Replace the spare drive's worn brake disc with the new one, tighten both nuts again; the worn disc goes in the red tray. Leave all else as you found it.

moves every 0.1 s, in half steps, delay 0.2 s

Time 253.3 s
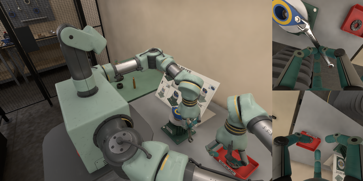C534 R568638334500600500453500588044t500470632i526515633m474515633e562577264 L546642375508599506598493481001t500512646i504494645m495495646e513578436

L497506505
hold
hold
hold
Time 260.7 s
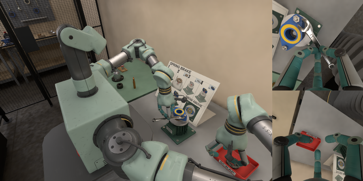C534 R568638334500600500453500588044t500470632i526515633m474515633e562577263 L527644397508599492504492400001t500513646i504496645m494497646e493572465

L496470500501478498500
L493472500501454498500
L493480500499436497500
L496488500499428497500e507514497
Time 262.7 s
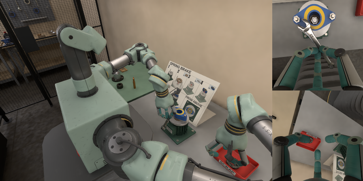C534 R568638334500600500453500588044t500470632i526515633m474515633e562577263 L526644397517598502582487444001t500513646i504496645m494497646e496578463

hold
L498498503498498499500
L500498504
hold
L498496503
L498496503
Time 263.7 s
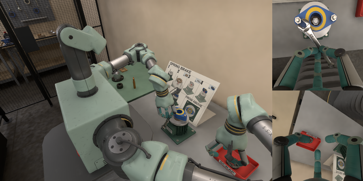C534 R568638334500600500453500588044t500470632i526515633m474515633e562577263 L527644398518598501582486444001t500513646i504496645m494497646e495578464

L499496509
L500496512
L500496512
L502498513
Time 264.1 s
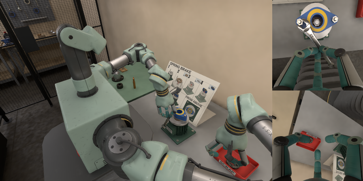C534 R568638334500600500453500588044t500470632i526515633m474515633e562577263 L527644400518598501582486444001t500513646i504496645m494497646e494578465

L500498512
hold
hold
hold
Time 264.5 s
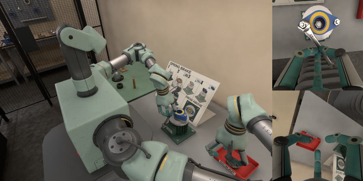C534 R568638334500600500453500588044t500470632i526515633m474515633e562577263 L528644401518598501582486445001t500513646i504496645m494497646e494578466

L489498507501514498500
L482498515501530498500
L476498521500542500500
L477496523500546500500
L477498526500546500500
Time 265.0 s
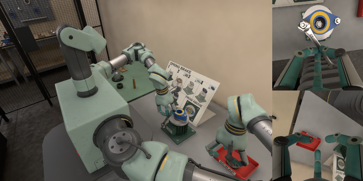C534 R568638333500600500453500588044t500470632i526515633m474515633e562577263 L527644402518598501578486439001t500513646i504496645m494497646e492578467

L478498529500546500500
L481498528500546500500
L483498529500546500500
L484498530500546500500
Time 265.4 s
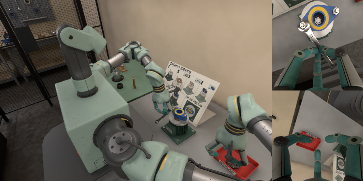C534 R568638334500600500453500588044t500470632i526515633m474515633e562577263 L524644406517598496560486421001t500513646i504496645m494497646e486577472

L486498531500546500500
L488498532501548498500
L489498533501548498500
L491498534501546498500
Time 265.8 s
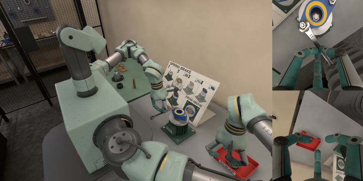C534 R568638334500600500453500588044t500470632i526515633m474515633e562577263 L521644410516598491537486408001t500513646i504496645m494497646e480576477

L494498534502546501500
L497498533502546501500
L498498534502546501500
L501498533500546500500
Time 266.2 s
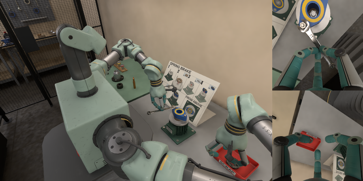C534 R568638334500600500453500588044t500470632i526515633m474515633e562577263 L520644415513598487511486402001t500513646i504496645m494497646e474574481

L503498534500546500500
L506498534500548500500
L507498535501548498500
L510498534501548498500
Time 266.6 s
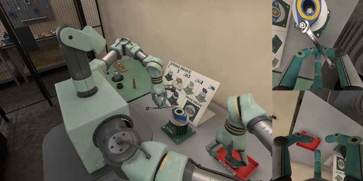C534 R568638333500600500453500588044t500470632i526515633m474515633e562577263 L521644421508598484482486403001t500514646i504496645m494498646e470573482

L511498532501544498500
L509498524503532499500
hold
hold
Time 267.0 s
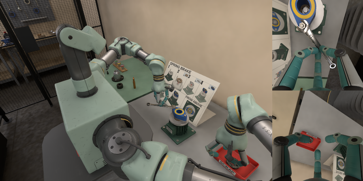C534 R568638333500600500453500588044t500470632i526515633m474515633e562577263 L522644425505598482460486410001t500514646i503496645m494498646e469572483

hold
hold
L496496502500492500500
L494496499500486500500
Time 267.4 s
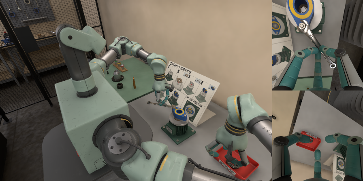C534 R568638333500600500453500588044t500470632i526515633m474515633e562577263 L523644426503598482453486413001t500514646i503496645m494498646e469572482

L492498493501480498500
L492498490501480498500
L489498491501484498500
L487496495
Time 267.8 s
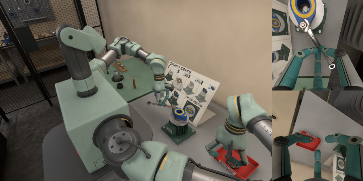C534 R568638334500600500453500588044t500470632i526515633m474515633e562577264 L522644425505598483460486409001t500513646i504496645m494497646e469572483

L485498498
L481498500
L480498502
L480498502
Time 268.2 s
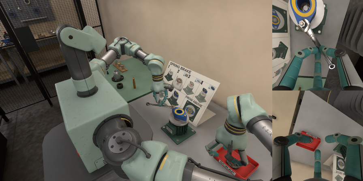C534 R568638334500600500453500588044t500470632i526515633m474515633e562577263 L520644424506598483465486407001t500513646i504496645m494497645e468572483

L483498501
L486498501
hold
hold
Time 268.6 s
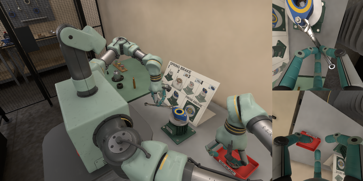C534 R568638334500600500453500588044t500470632i526515633m474515633e562577263 L518644425506598483465486407001t500513646i504496645m494497645e466572484

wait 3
L498496499
hold
hold
L497484498
L496472500499498502500
L491464507500484504500
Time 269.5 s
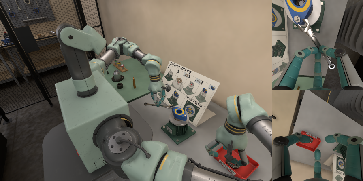C534 R568638334500600500453500588044t500470632i526515633m474515633e562577263 L517644425506598483465486407001t500513646i504496645m494497645e466572484

L490466517499468506500
L486476527499448509500
L486486536500434512500
L485496540499424513500
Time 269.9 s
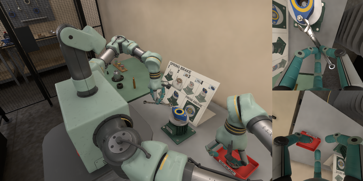C534 R568638334500600500453500588044t500470632i526515633m474515633e562577263 L517640425505598483472486405001t500513646i504496645m494497645e465570484

L485502540499420513500
L486508538500420512500
L487512534500420512500
L487516534500420512500e482512508
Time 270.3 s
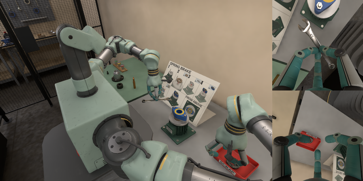C534 R568638334500600500453500588044t500470632i526515633m474515633e562577263 L515639432505599485513484402001t500513646i504496645m494497645e460570487

L487516534500420512500
L487518534500420512500
L488518532500420512500
L488522532501420510500
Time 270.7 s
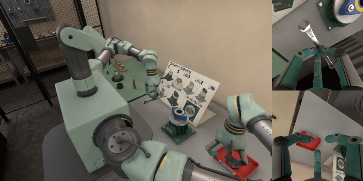C534 R568638334500600500453500588044t500470632i526515633m474515633e562577263 L513641438504599487557487419001t500513646i504496645m494497645e455573488

L488522532501420510500
L488522532501420510500
L488522532499420509500
L488522532500420507500
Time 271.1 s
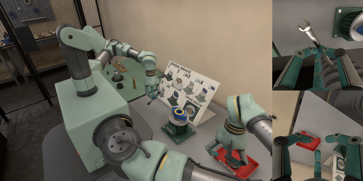C534 R568638334500600500453500588044t500470632i526515633m474515633e562577263 L511646444504599489590492458001t500513646i504496645m494497645e451577490

L488524532502420508500
L488524532502420508500
L489524531502420508500
L489524531500420507500
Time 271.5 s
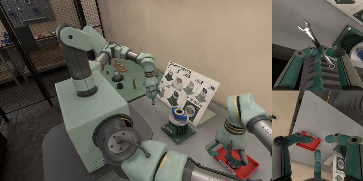C534 R568638334500600500453500588044t500470632i526515633m474515633e562577263 L509650450503600491600497503001t500513646i504496645m494497645e448581491

L487524530500420507500
L488524532500420507500e484516504
L487522530501420505500
L488522532503420507500
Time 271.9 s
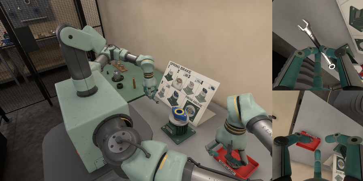C534 R568638334500600500453500588044t500470632i526515633m474515633e562577263 L508654455502600493588502548001t500513646i504496645m494497645e444585492

L489522531503418507500
L489524531501418505500
L489524531502420504500
L488524532502420504500
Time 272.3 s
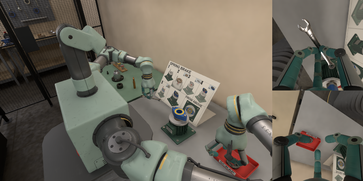C534 R568638334500600500453500588044t500470632i526515633m474515633e562577263 L506658460502600494561504579001t500513646i504496645m494497645e442587492

L488524532502420504500
L489524531502418504500
L489524531502420504500
L489522531502420504500
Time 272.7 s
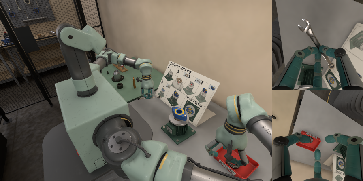C534 R568638334500600500453500588044t500470632i526515633m474515633e562577263 L505663465501600496519504598001t500513646i504496645m494497645e439591492

L489522531503420502500
L488526532503420502500
L487530530503422502500e494516499
L488540528503428502500e495524497
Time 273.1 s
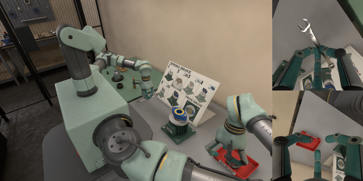C534 R568638334500600500453500588044t500470632i526515633m474515633e562577263 L503668471500600498467502594001t500513646i504496645m494497645e436596492

L491548523503438502500e500528496
L494550515502458501500e503530495
L496548507
L497542501
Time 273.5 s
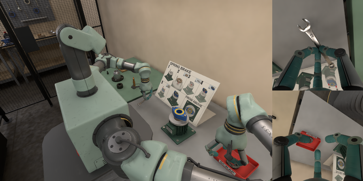C534 R568638334500600500453500588044t500470632i526515633m474515633e562577263 L501675476499600500432500574001t500513646i504496645m494497645e435600492

L498534499
L498520499501500498500
L498508499
hold
